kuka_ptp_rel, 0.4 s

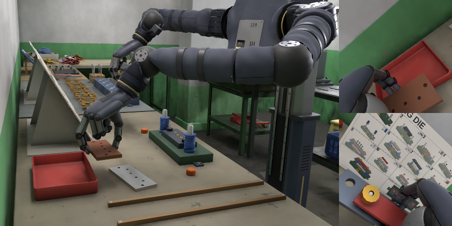R joints 96 65 -97 134 55 -79 80, 462 -229 178, -1 0 -100, 99 -10 -1, 26, tips 16 26 124, 24 67 125, 5 66 125, -10 42 56, -22 42 51. L joints 71 37 -78 86 45 -64 54, 660 175 80, 0 0 -100, -100 2 0, 50, tips 16 -14 124, 24 -79 125, 6 -79 126, -10 -43 56, -22 -41 51. Torso joints 727. Base. Camera 878 971 352, -43 -87 -23, -90 44 3

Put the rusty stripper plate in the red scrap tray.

R: PTP_REL {A1 0.05, A2 -0.01, A3 0.03, A4 0.18, A5 0.00, A6 -0.14, A7 0.13}
R: GRIP(11.4)
L: PTP_REL {A1 -0.01, A2 0.16, A3 0.02, A4 0.25, A5 -0.03, A6 -0.04, A7 0.09}
L: GRIP(35.5)
SET_base({forward 12.6, left -0.3, turn_left -2.53})
